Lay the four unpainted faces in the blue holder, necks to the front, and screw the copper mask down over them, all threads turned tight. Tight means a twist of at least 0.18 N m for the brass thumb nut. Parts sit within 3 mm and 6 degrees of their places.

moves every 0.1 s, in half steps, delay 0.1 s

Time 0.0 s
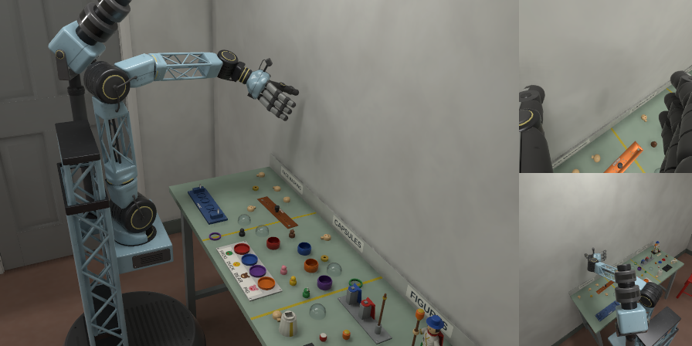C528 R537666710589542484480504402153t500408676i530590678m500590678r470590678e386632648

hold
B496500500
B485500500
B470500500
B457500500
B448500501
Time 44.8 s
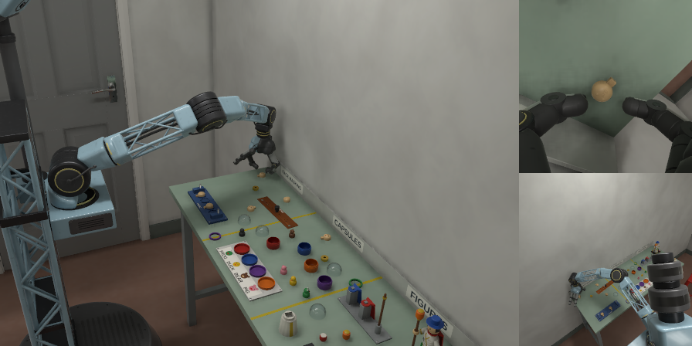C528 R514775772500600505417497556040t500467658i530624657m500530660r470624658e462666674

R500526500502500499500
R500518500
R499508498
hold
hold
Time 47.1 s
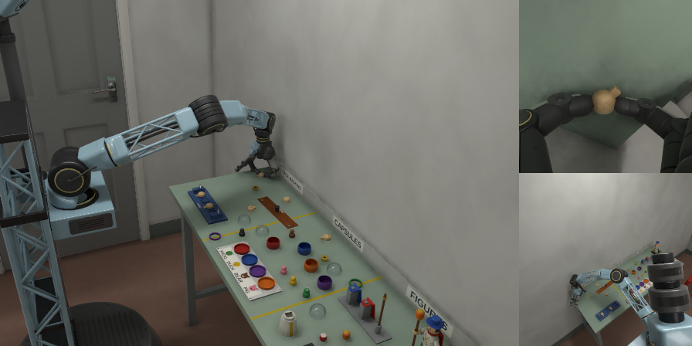C528 R515781772500600506417497556023t500474658i530615665m500520660r470615665e463669674

R499474498r500495503
R494454494r500500499
R488440488503500498500m500496498r500498501
R478442476514498492500
R468454463522498486500
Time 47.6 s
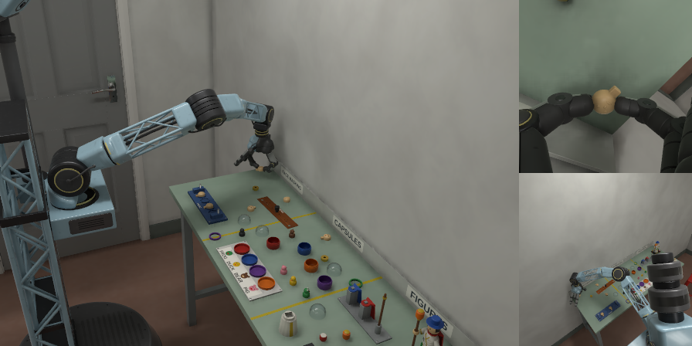C528 R513770770502600508417497555023t500474658i530615666m500520660r470610668e461663671

R464466456530498484500
R462474457535498481500
R454478451535498481500
R438476437528496485500
R422478423517494490500
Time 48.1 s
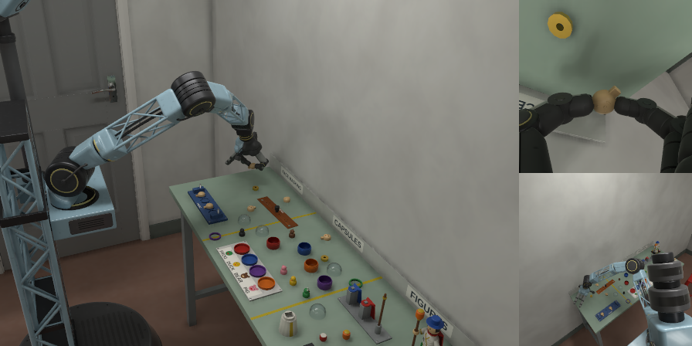C528 R502762759518592535415497553023t500474658i530615665m500520660r470608669e454640646

R412482411506494494500
R406488405498492497500
R405494406494492499500
R405504406489494502500e441444466
R406512408484494505500e456462463
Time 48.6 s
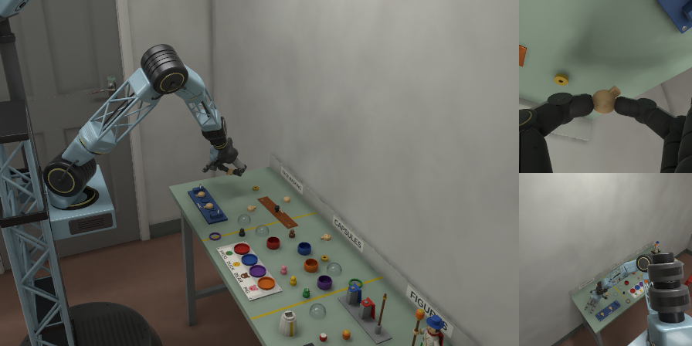C528 R478759735521590539412500547023t500474658i530615665m500520660r470608669e435616633

R418520416477492512500e480486468
R433526433464494522500e511510487
R444530447455494530500e528524516
R454538460462494526500e540534520
R462550469475496517500
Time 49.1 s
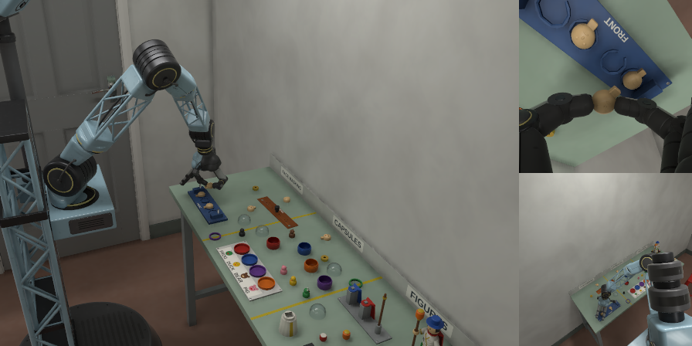C528 R458765715505599513409499542023t500474658i530615665m500520660r470608669e430612630

R480550479
R491542494
R497524499498500501500
hold
R503500501
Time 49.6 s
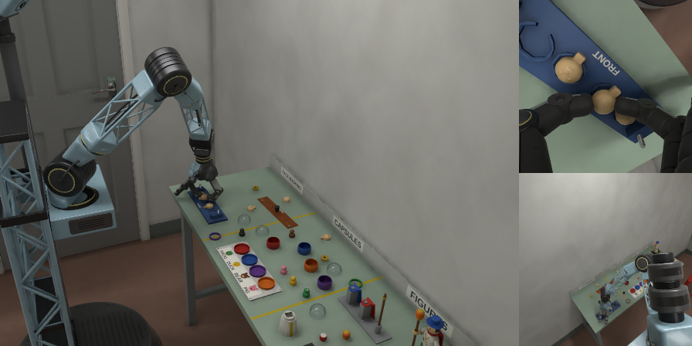C528 R454775712499600506409497542023t500474658i530615665m500520660r470608669e437618634

hold
hold
R498504501500498500500
R498508501500496500500
R499512503
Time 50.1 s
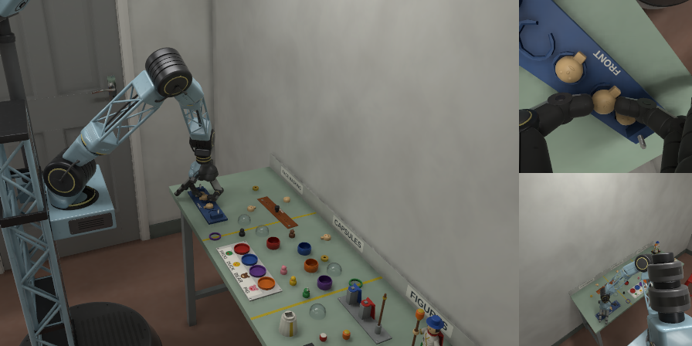C528 R454776712499600506409497541023t500474658i530615665m500520660r470608669e438619634

R500510500
R500506500
hold
hold
Rt500501500m500497499
Rt500501500m500499500
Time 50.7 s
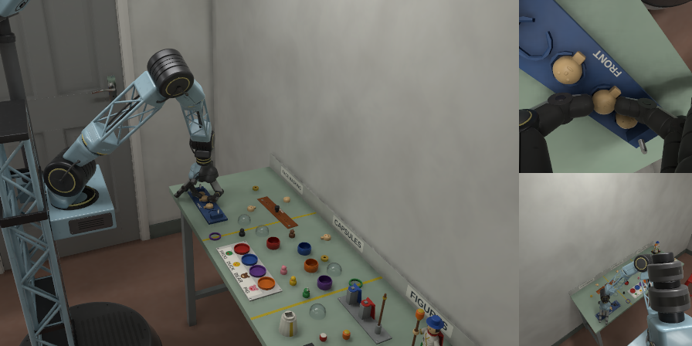C528 R454777712499600506408497540023t500474658i530615665m500520660r470608669e439620635

Rt500499500m500501500
hold
Rt500498500m500501500
Rt500498500m500501500
Rt500494501m500504500
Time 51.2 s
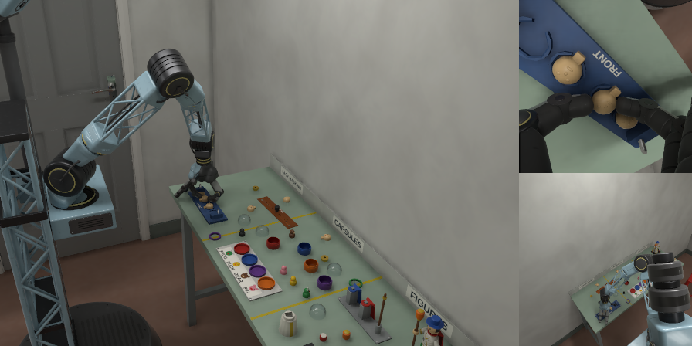C528 R454777712499600506408497540025t500474657i530615665m500521660r470608669e439620635

Rm500505500
Rt500494501m500505500
Rt500495501m500502500
hold
Rt500499500i500503498m500501500r500505497
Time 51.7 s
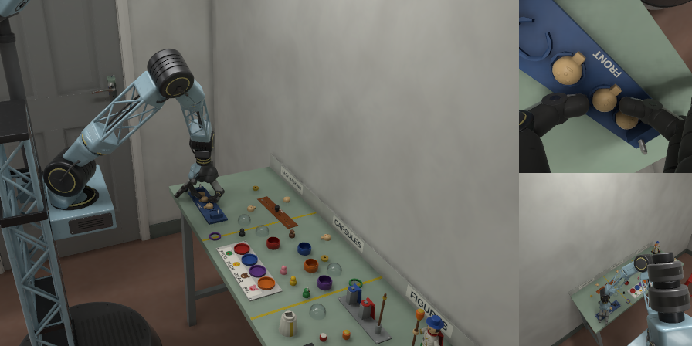C528 R454778712499600506408497540035t500468658i530615665m500526660r470608669e439620635

Rt500503500i500506495r500510493
Ri500506495r500512491
Rr500511492
Rt500502500i500505496r500508494
Ri500505496
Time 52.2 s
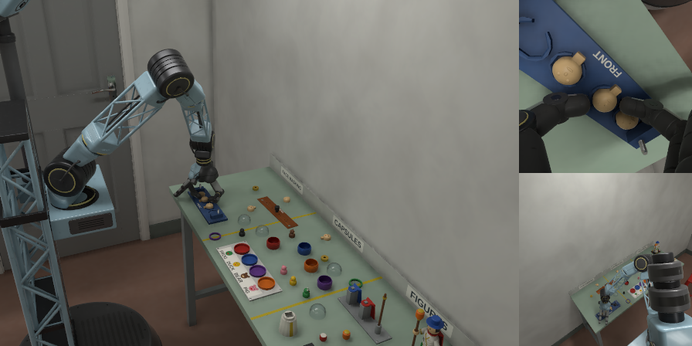C528 R454778712499600506408497540034t500470658i530619662m500527660r470621660e439620635

R500492500i500505496
R500474500t500502500i500503497
R510460501503502498500t500498500m500503500r500502498
R538452500514508492500t500497500i500502498
R561458500523514484500m500503500e465472458
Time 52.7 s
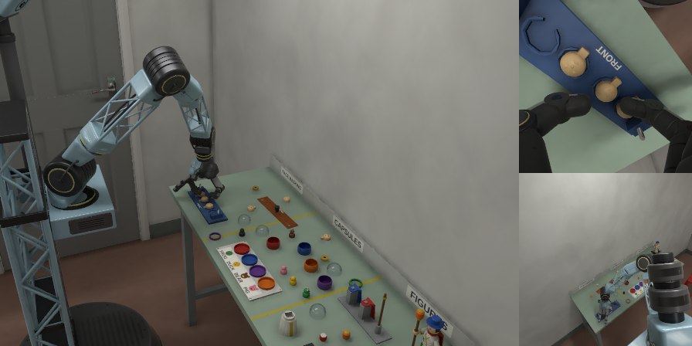C528 R456772712501600508409498541035t500470658i530623658m500528660r470623659e437618633

R563472499528516481500e473480460
R557486500530514479500e475480478
R557492500531514478500
R572488503526518484500
R601484508517522494500
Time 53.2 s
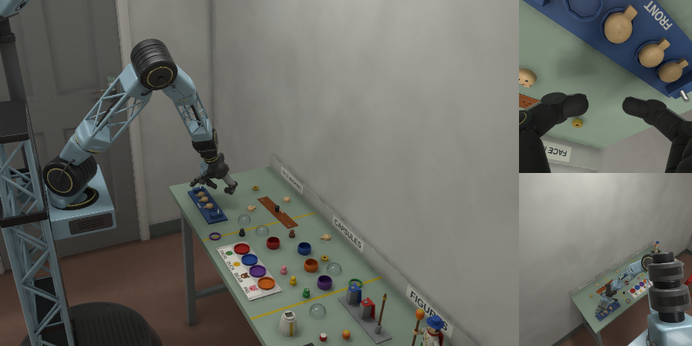C528 R473766713520593531415500553040t500468658i530624657m500530660r470623659e428611627

R626488507512526500500r500503497
R634490507511528503500
R629490512509528504500
R631496511509528504500
R624500511501526509500
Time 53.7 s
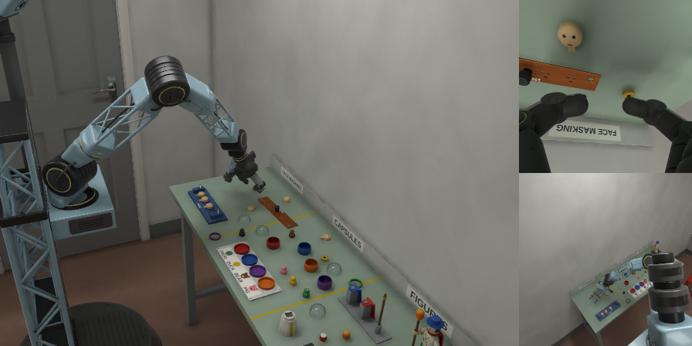C528 R506762716526590535431492572040t500467658i530624657m500530660r470622659e439621620

R608500511490522518500
R586500510480518524500
R566502511473514528500
R552502513471512529500
R550506509472510527500
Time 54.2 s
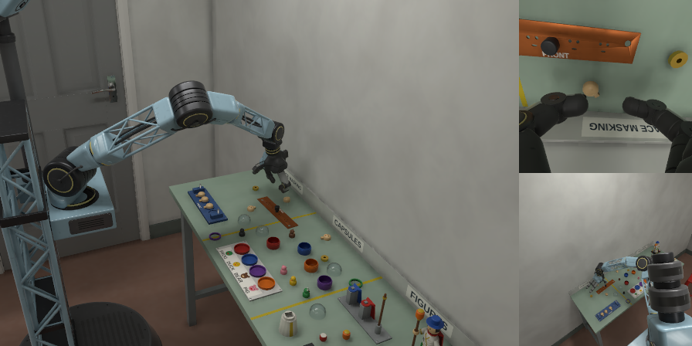C528 R531762717512598517447492584040t500467658i530624657m500530660r470622659e455641625

R545510508478508521500
R535514507486508511500
R521514504491506505500
R509508499
hold
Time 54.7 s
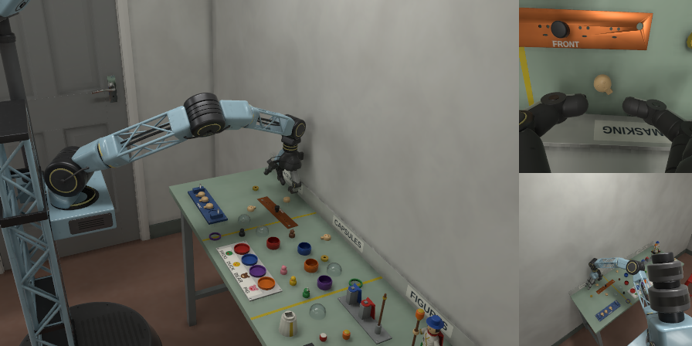C528 R540765718498600502454497589040t500467658i530624657m500530660r470622659e463656641

hold
hold
hold
R501514502502502496500
R501528502503502493500
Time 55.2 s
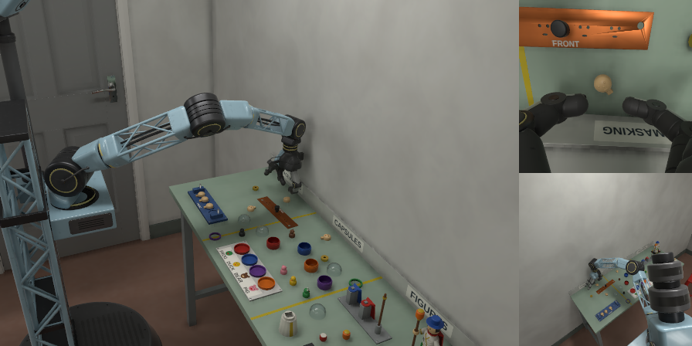C528 R540766718499600502454497589040t500467658i530624657m500530660r470622659e463656641

R500544500503502493500
R500550500503502493500
R500546500
R500534500501502497500
R498524501
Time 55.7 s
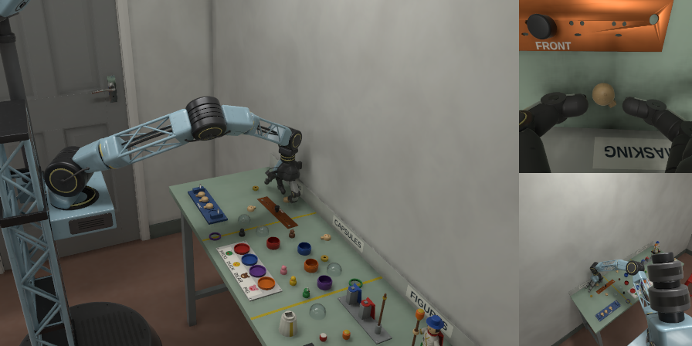C528 R540777718503600504456498590040t500467658i530624657m500530660r470622659e465659640

R500518500
R500510500
hold
hold
hold
R499498498
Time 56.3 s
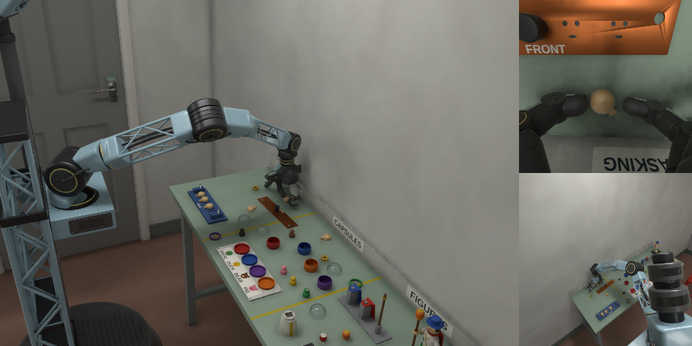C528 R540780719504600504456498590040t500467658i530624657m500530660r470622659e465660641

R498498497t500502500m500498500r500502498
Rt500506500m500495500
hold
Rm500495500r500503497
Rt500503500m500495500
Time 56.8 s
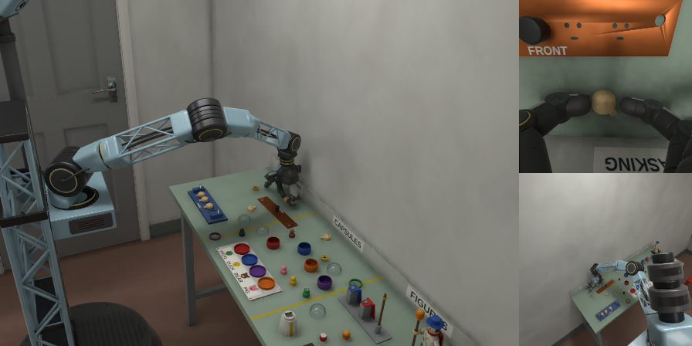C528 R540780718504600504456498590031t500472658i530624657m500526660r470621660e465660641

Rt500502500m500495500
Rt500502500m500495500
Rt500503500m500495500
Rt500504500m500498500
Rt500500499i500499501m500498498r500503497
Rt500500499i500493506m500497498r500499500
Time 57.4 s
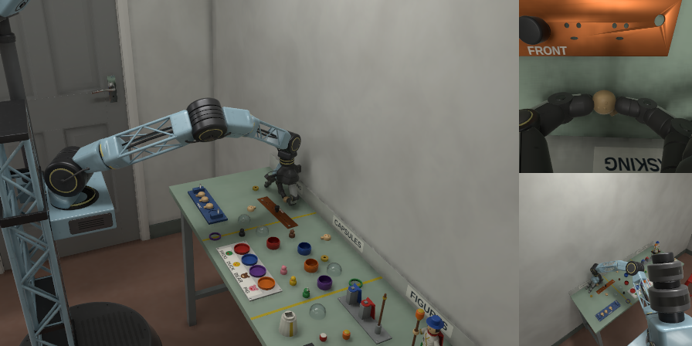C528 R540780718504600504456498590023t500475658i530624657m500521661r470621660e465660641

R500500500t500502499m500495498r500498502
Ri500492506r500497502
Rt500503499i500493505r500499501
Ri500493505
R500498500i500493505r500501499
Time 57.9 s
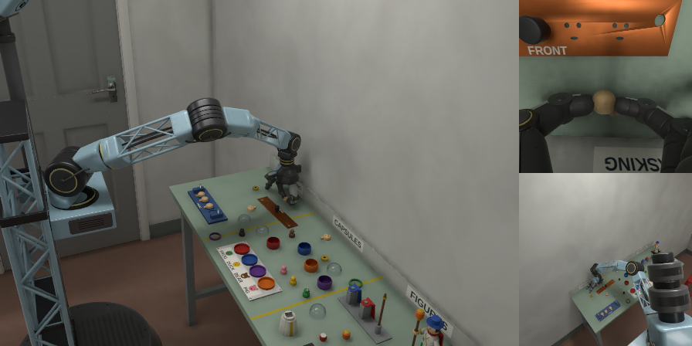C528 R540780718504600504456498590022t500475658i530616664m500520660r470614666e465660641

R500488500
R500476500
R494458501501496497500i500497502r500498501
R488446503501492494500i500498501r500497502
R476448503506488480500r500496503
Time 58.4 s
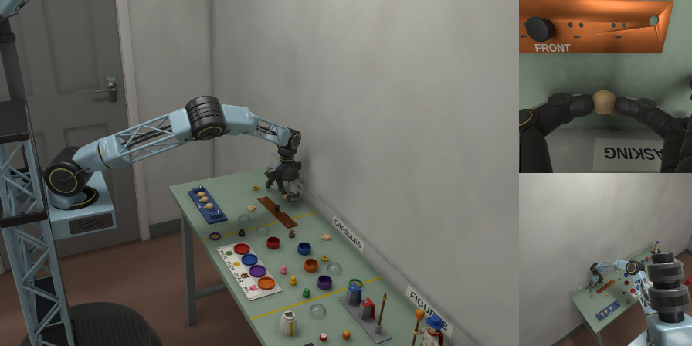C528 R540775718505600505455498589022t500475658i530609669m500520660r470615665e464657640

R466460502510486466500r500496503
R457470503511482460500
R456478506510480459500r500499500e437406501
R444486508506472464500
R409486516495456480500
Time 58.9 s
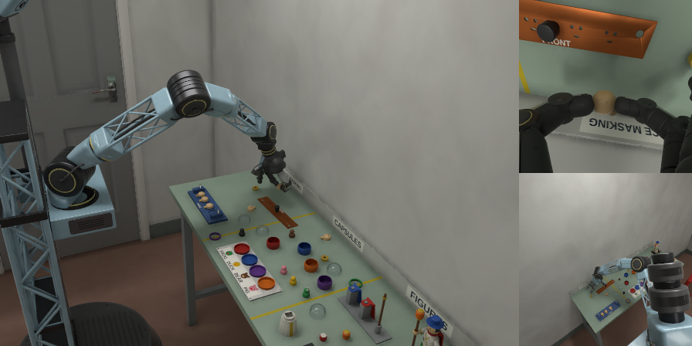C528 R531765720532594514443507582022t500475658i530608669m500520660r470610669e451634636

R385492523484444493500r500498501
R385508523479440504500
R405522521476448515500
R438526517478464530500
R465526512477476540500
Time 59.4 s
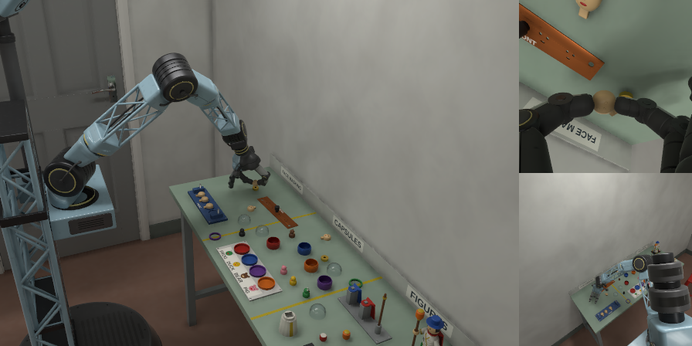C528 R505765725529594518413518546022t500475658i530608669m500520660r470608669e443625636

R473530510480482540500e560580498
R473546510488484531500e548568513
R479554508493488519500
R489550502
R497534502499498503500
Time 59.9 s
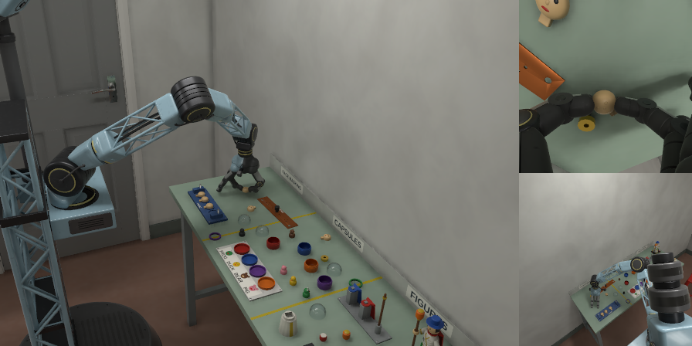C528 R496776727501600507404499528022t500475658i530608669m500520660r470608669e456642636

R500514500
hold
hold
hold
Rt500501499m500498499
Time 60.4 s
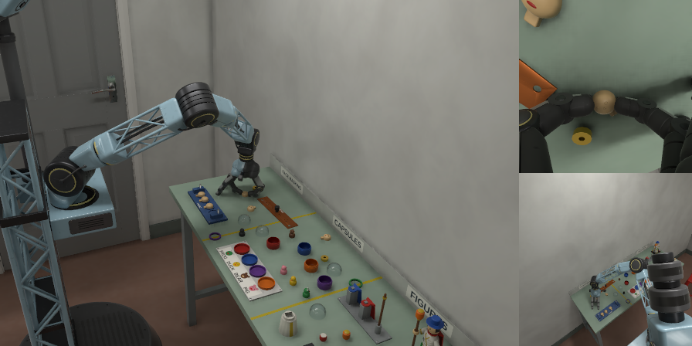C528 R496780727498600506404496527022t500475658i530609669m500520660r470608669e458646636

Rt500501500i500500501m500499500
Rt500499500i500501500m500501500
Ri500500499
Rt500498500i500498501m500501500
Rt500498500i500499500m500501500
Rt500495500m500504499
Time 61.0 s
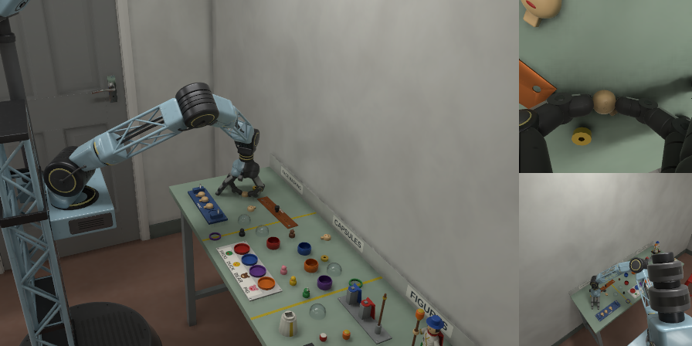C528 R496780727498600506404496527025t500474658i530610668m500522661r470608669e458646636

Rt500493500i500505496m500509500r500506496
Rt500494500i500507495r500508495
Rt500497500i500509494m500506500r500516488
Ri500510493
Ri500509493
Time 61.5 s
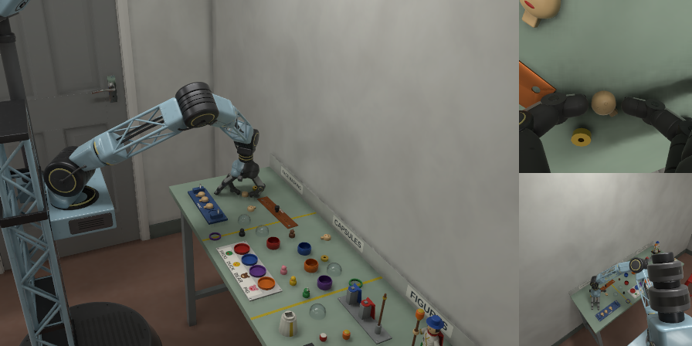C528 R496781727499600506404497527039t500467658i530617663m500530661r470616664e458645636

Ri500505496
hold
hold
hold
R500480500
R500462500500504500500t500499500m500501500
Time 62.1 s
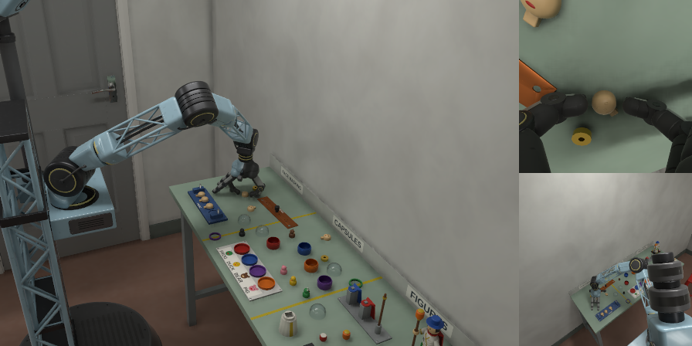C528 R496780727499600506404498527040t500467658i530625657m500531660r470624657e458645637

R498458501498526501500t500497500m500503500
R498466504497550502500
R499470506495566503500
R499472506495572503500
R498476504495570503500
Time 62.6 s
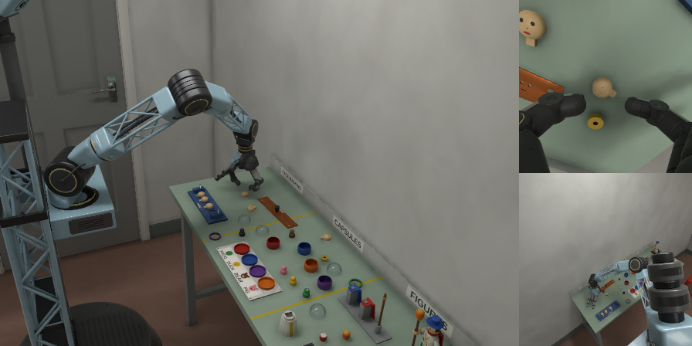C528 R495770728500600504422497562046t500465658i530625657m500533660r470624657e453637640

R498478504496564500500
R499482503496550500500
R498488504498532501500
R499496503498514501500
R499500498500504500500
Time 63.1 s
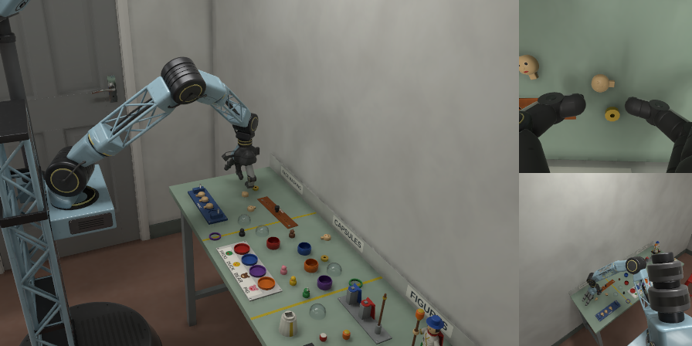C528 R495766729500600502458499591046t500464658i530625657m500534660r470624657e447630647

R499500498500500500500
hold
R500502500
R501516502
R502530499501498502500
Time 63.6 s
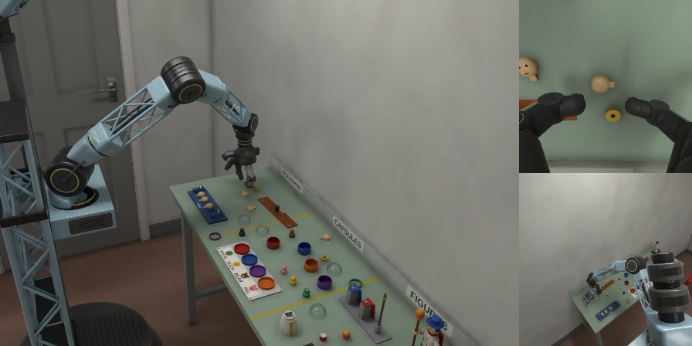C528 R495766729500600501459499591046t500464658i530625657m500534660r470624657e447629648

R502542499
R504548500501498502500
R501544502
R500536500
R499524498
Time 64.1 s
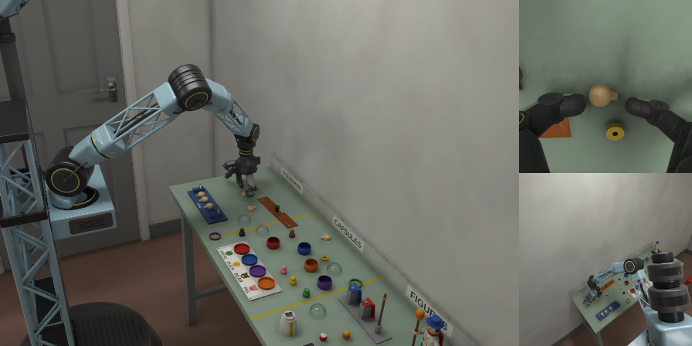C528 R496778729498600502457498590046t500464658i530625657m500534660r470624657e451636649

R500516500
R500508500
hold
hold
R498500501
R498500504m500498500
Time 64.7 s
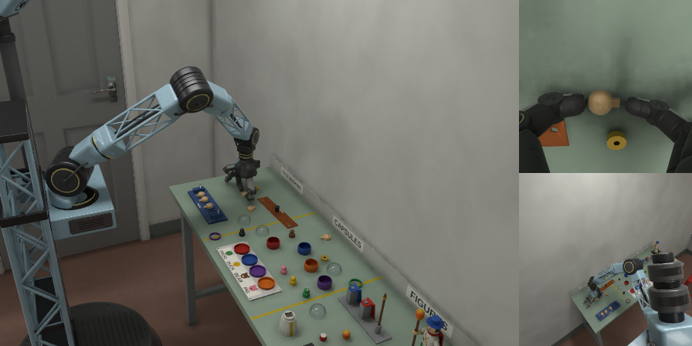C528 R496781729499600502457498590046t500464658i530625657m500534660r470624657e453638650

Rt500503500m500495500
hold
Rm500495500
Rt500505500m500495500
Rt500505500m500495500
